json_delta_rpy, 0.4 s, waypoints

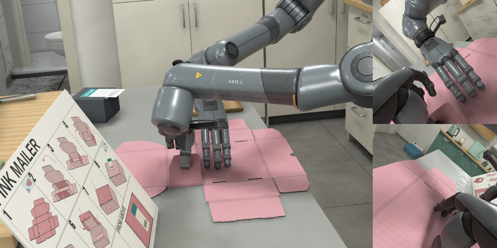R 482 -26 795, 2 5 -100, -1 100 5, 96, tips 17 -17 119, 29 106 123, 6 108 124, -18 107 121. L 565 51 830, -1 -27 -96, 1 96 -27, 27, tips 17 -16 109, 27 -75 109, 6 -44 75, -13 -40 66. Base. Camera 586 1177 1321, -2 -94 -35, -100 5 -7

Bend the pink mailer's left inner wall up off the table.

{"right": {"position": {"x": -1.2, "y": -1.2, "z": -11.6}, "rotation": {"roll": -2.1, "pitch": 0.8, "yaw": 0.0}, "thumb": {"thumb_x": -0.4, "thumb_y": 0.0, "thumb_z": 0.0}, "index": {"index_x": 0.0, "index_y": -0.4, "index_z": 0.1}, "middle": {"middle_x": 0.0, "middle_y": 2.9, "middle_z": 1.5}, "ring": {"ring_x": 0.0, "ring_y": -0.1, "ring_z": 0.0}}, "left": {"position": {"x": -10.5, "y": 50.2, "z": 36.8}, "rotation": {"roll": 6.4, "pitch": 0.0, "yaw": 0.1}, "grip": 0.27, "thumb": {"thumb_x": -0.1, "thumb_y": -1.2, "thumb_z": -1.0}, "index": {"index_x": 0.1, "index_y": 0.0, "index_z": 0.0}, "middle": {"middle_x": 0.0, "middle_y": 0.5, "middle_z": 0.1}, "ring": {"ring_x": 0.1, "ring_y": -0.5, "ring_z": 0.3}}}
